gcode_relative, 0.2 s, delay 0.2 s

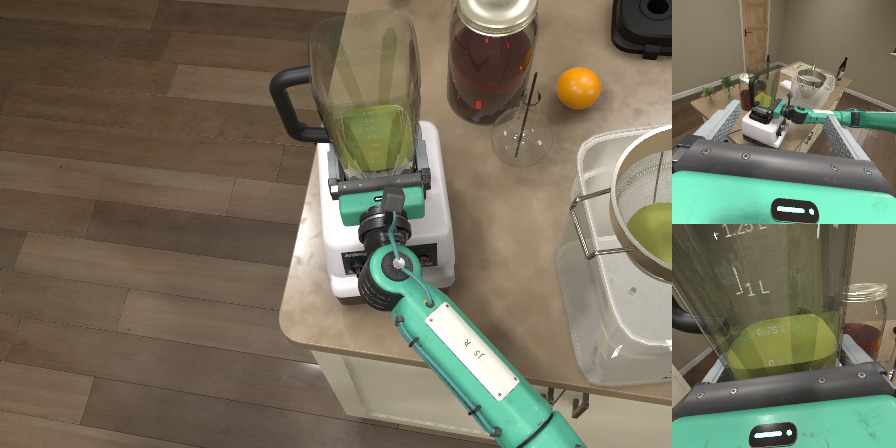R 753 -123 267, 97 25 0, 25 -97 1, 106. L 429 182 572, 56 -80 -21, -82 -57 -5, 110. Camera 237 -265 1146, 39 18 -90, 18 -98 -11

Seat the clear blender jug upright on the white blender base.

T1 G91 G1 X0.0 Y0.0 Z0.0 A0.0 B0.0 C0.0 S85.0
